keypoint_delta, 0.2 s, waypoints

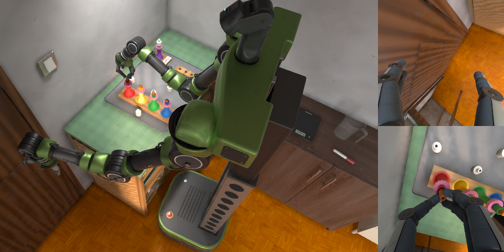R -241 1145 1043, 0 100 0, 100 0 -6, 3, tips 0 -10 146, 12 12 147, -12 8 147. L -551 1180 498, -47 88 9, 86 48 -17, 126, tips 0 75 145, 12 -74 147, -12 -74 147. Base. Camera 1325, 8 84 54, 100 -9 0

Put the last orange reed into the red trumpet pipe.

R500506500504501499495501499t500503498i500495498m500498499 L500500500 B500500500
